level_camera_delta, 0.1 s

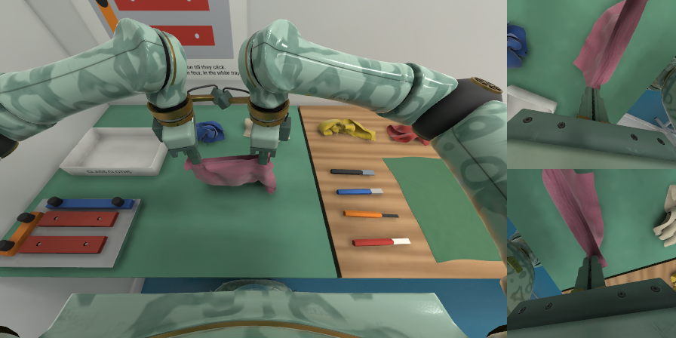R 23 315 252, -1 100 -1, 14 1 99, 2. L -137 313 252, 1 100 0, 24 0 -97, 2. Base. Head 0 55. Camera 1291, 0 82 57, 100 0 0

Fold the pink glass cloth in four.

R500511487500500500503 L500511488500500500503 B500500500 E499500
